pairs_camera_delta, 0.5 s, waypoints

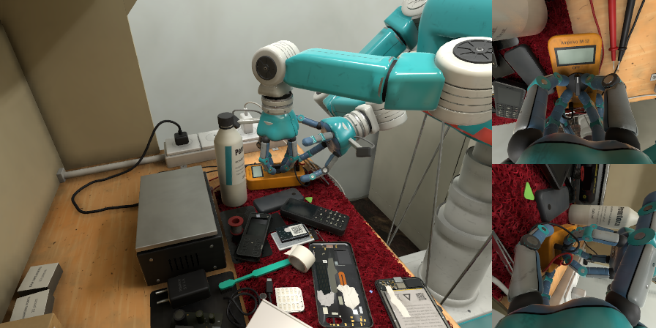R 105 -16 670, -89 46 -1, -45 -87 19, 126, tips 0 -48 127, 98 0 106, 0 96 108, -57 0 124. L 69 3 678, 7 85 52, -70 -33 64, 22, tips 0 23 123, 19 0 123, 0 -12 122, -19 0 123. Camera 411, -7 -85 -52

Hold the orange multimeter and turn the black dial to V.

R: position x=+1 y=+4 z=+1 rotation rx=-0.3 ry=+0.1 rz=-0.2 grip=-12 thumb thumb_x=+0 thumb_y=+19 thumb_z=-2 index index_x=+0 index_y=+0 index_z=+0 middle middle_x=+0 middle_y=+3 middle_z=-3 ring ring_x=+24 ring_y=+1 ring_z=-1 | L: position x=-1 y=+0 z=+3 rotation rx=+0.3 ry=+0.1 rz=-0.1 grip=-15 thumb thumb_x=+0 thumb_y=-20 thumb_z=-10 index index_x=-28 index_y=+0 index_z=-17 middle middle_x=+0 middle_y=+26 middle_z=-18 ring ring_x=+29 ring_y=+0 ring_z=-18
